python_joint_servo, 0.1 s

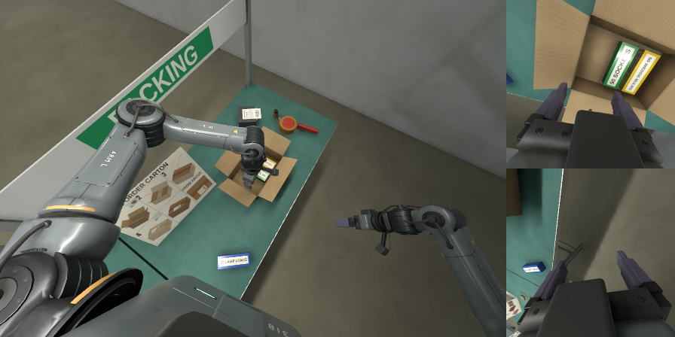R joints 36 60 -51 96 -80 -7 95, 393 -326 1004, -11 29 -95, 33 -89 -31, 94. L joints 76 26 -104 96 -71 -15 -114, 432 112 997, 0 0 -100, 100 -5 0, 84. Torso joints 621. Base. Head 22 69. Camera 212 21 1728, 33 14 -93, 38 -93 0
right.servo_j([0.631, 1.045, -0.887, 1.679, -1.404, -0.122, 1.658])
right.gripper.move(0.094)
left.servo_j([1.324, 0.451, -1.819, 1.669, -1.232, -0.258, -1.987])
left.gripper.move(0.084)
torso.move(0.621)
base.move(0.000, 0.000, 0.000)
head.move(0.385, 1.202)

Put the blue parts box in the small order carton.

left.servo_j([1.285, 0.461, -1.821, 1.819, -1.268, -0.341, -1.771])
head.move(0.383, 1.202)
